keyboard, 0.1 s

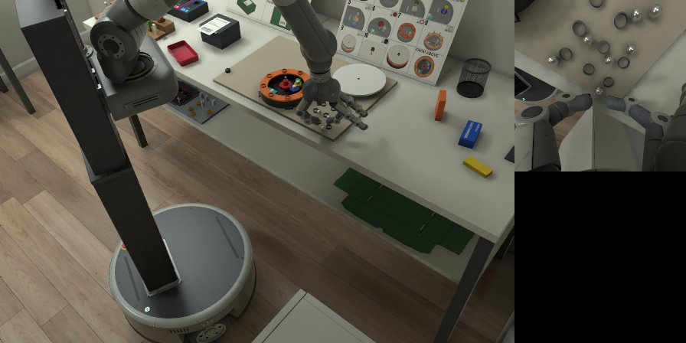R 124 965 1116, 6 100 -1, 98 -6 -18, 19, tips 0 -24 158, 30 124 157, 0 18 160, -30 125 157. Base. Camera 1847, -7 72 69, 100 9 0

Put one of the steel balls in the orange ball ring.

> a1 f5 w1 e2 x5 thumb 0 2 0 index 0 -5 3 middle 0 -3 -2 ring 0 -2 3
